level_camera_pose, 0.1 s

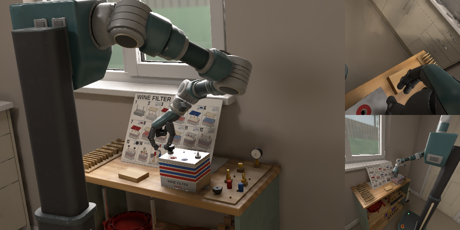R -72 557 1554, -1 100 1, -99 -1 13, 23, tips 33 37 120, 24 75 126, 6 75 126, -10 40 66, -22 40 59. Base. Camera 701, -2 27 96, 100 7 0
R482639638499600501401499513023t500500500i500500500m500500500r500500500l500500500 B500500500

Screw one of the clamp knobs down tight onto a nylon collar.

R487640637500600501401499512040t485482505i500501500l500500499 B500500499
